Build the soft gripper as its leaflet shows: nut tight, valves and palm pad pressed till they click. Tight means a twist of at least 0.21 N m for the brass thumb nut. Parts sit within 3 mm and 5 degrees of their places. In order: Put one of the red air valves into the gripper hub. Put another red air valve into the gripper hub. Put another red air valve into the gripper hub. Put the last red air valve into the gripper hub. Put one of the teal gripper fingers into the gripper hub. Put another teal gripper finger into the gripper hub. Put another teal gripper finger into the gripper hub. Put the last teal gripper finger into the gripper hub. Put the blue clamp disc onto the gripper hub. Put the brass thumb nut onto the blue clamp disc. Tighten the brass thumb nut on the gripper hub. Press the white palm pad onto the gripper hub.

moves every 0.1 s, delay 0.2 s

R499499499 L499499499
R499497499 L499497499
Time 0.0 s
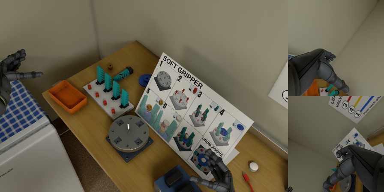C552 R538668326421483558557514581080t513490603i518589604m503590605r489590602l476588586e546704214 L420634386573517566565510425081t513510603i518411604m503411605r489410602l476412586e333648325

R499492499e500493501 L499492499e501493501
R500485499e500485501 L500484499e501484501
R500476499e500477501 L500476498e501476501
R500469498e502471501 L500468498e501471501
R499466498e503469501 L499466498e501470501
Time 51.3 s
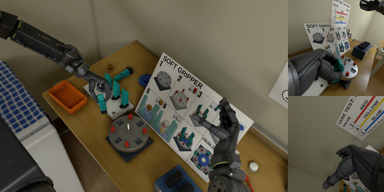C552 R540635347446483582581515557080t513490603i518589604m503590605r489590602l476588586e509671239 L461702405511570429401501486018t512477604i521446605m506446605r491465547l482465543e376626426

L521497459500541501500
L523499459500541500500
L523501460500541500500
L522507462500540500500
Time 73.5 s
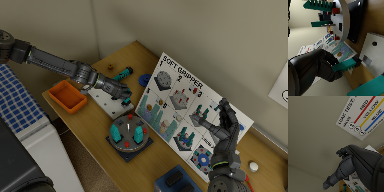C552 R540635347446483582581514557080t513490603i518589604m503590605r489590602l476588586e509671239 L482717430560561552434500575018t513476604i519445605m505445605r492466550l482467546e377651423

L531465449
L523471442m500509497r500499499l500499499
L515478439
L506490444
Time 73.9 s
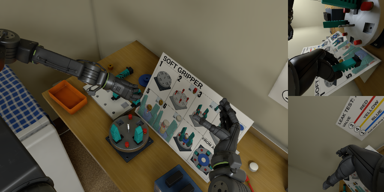C552 R541636347446483582581515557080t513490603i518589604m503590605r489590602l476588586e509671239 L493705417559562552434500575018t513476604i519445605m505445605r492466549l482466544e383651423

L500503455
L497514471m500510496r500499499l500500499
L497519485500500499500
L497516494
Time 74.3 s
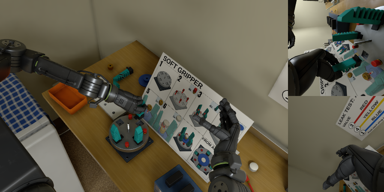C552 R540635347446483582581514557080t513490603i518589604m503590605r489590602l476588586e509671239 L496702400559562552434500575018t513476604i519445605m505445605r492465548l482465543e386659420

hold
hold
hold
hold
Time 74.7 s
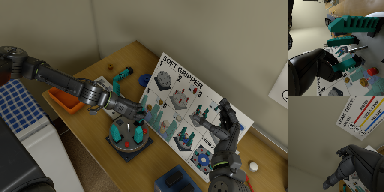C552 R540636347446483582581515557080t513490603i518589604m503590605r489590602l476588586e509671239 L495707398560561552434500575018t513476604i519445605m505445605r492465547l482465543e386664417

L499502500502501500500
L499505501503502501500
hold
hold
L499501500501501500500t500480493i499511497r499499500
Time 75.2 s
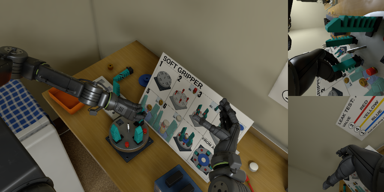C552 R540636347446483582581514557080t513490603i518589604m503590605r489590602l476588586e509671239 L496708398560561552435498576018t513476604i519445605m505445605r492465547l482465543e386664417

L499500500
hold
hold
hold
